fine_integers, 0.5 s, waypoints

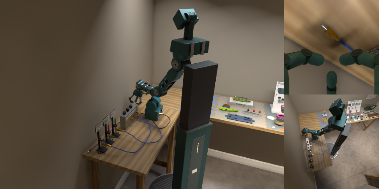R 614 76 903, 13 26 -96, -74 66 8, 30, tips 0 -23 137, 21 12 137, -20 12 137. Base. Camera -1116 1014 1930, 78 -46 -43, -50 -86 1
61433,7608,90309,-11712,26582,2790,3035,0,-2337,13666,2051,1184,13669,-2023,1168,13680,0,0,0

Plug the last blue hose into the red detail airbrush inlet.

61360,5336,86109,-16236,26834,122,3019,0,-2348,13672,2072,1223,13677,-2034,1132,13687,-3,0,2
